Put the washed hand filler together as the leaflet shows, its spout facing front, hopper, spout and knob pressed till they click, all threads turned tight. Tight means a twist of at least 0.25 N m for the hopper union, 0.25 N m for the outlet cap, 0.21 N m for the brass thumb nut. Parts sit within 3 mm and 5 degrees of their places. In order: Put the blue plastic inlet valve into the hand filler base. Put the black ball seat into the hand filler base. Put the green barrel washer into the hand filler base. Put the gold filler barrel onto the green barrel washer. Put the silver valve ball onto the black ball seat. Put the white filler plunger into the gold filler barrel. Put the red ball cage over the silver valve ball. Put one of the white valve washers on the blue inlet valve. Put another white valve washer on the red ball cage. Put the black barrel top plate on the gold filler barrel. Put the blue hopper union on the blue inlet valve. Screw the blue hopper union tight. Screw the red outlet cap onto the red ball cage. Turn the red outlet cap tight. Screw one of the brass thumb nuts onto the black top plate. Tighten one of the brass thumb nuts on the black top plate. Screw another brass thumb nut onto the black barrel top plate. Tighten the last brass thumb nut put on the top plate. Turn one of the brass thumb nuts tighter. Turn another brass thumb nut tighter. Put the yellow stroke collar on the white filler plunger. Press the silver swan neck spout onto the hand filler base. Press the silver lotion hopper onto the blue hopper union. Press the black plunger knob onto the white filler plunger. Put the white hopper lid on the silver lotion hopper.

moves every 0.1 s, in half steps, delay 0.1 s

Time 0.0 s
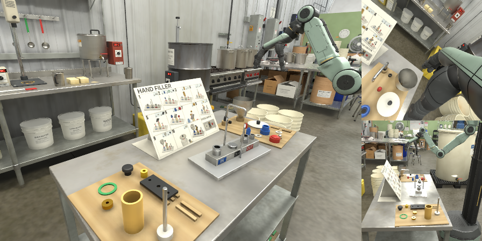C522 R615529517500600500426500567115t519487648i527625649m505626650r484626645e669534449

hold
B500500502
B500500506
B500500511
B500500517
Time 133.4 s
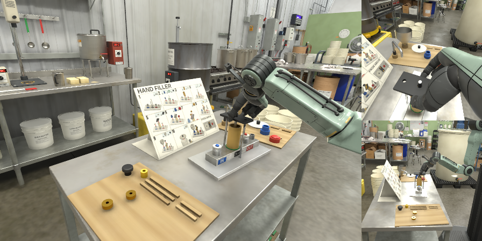C522 R558568434468587538578501562032t520521649i520590650m508554576r486551567e621551344

hold
R500502500500498500500
R500506500
R502510499503498501500
R502510499
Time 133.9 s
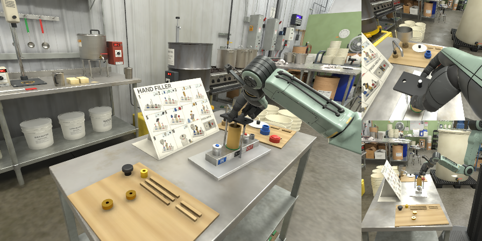C522 R558568434468587538578501563032t520521649i520590650m508554576r486551567e621551344

R500510500500500500500
R500510500
R500510500
R500510500
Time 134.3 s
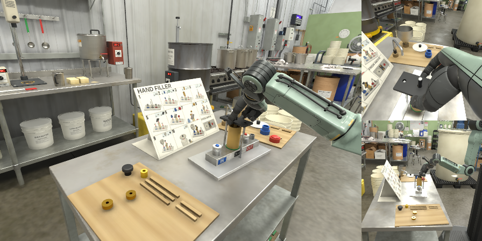C522 R558571434468586539577501563032t520521649i520590650m508554576r486551567e622551343

R500510500
R500510500
R500510500
R500510500
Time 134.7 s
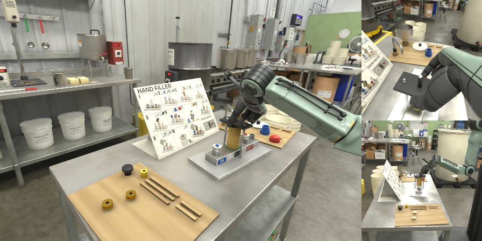C522 R558573434468586539577501563032t520521649i520590650m508554576r486551567e623551343

R500508500
hold
hold
hold
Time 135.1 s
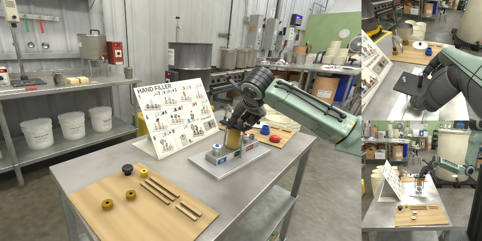C522 R558575434468586539577501563032t520521649i520590650m508554576r486551567e623551343

Rt500510499i501491499
R500500500t501500500i500499500
Rt500499500i500501500
R500500500500498500500
Rt500499500i500501500
hold
Rt500495500i500505500m500500501r500500501
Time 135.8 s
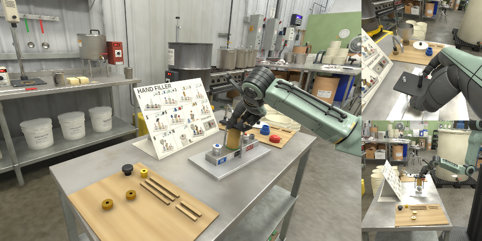C522 R558575434467586538577501564036t520518649i519592650m508554576r486551567e623551342

Ri500506500m500499506r500498506
R500496500500502500500m500498509r501499506
R500488500m500499509r501499507
R500476500t499500500m500500506r500499506
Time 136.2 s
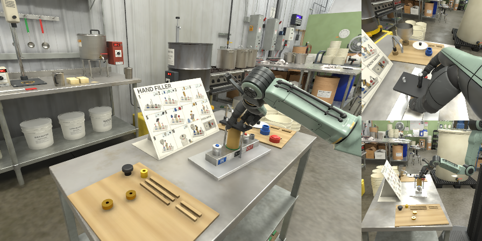C522 R558574434468586539577501563042t520514649i519598650m508552584r486550573e623551342

R500470500t499500500m500500504r500499505
R500480500r500499503
R500492500r500500502
hold
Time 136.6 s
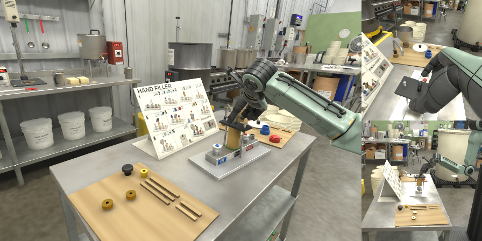C522 R558569434468586539577501563043t519514649i519598650m508552589r487548579e622551343

hold
R500482500t500502500i500498500m500500501
R501460502t500505500i500495500
R500440507499498498500i500495500
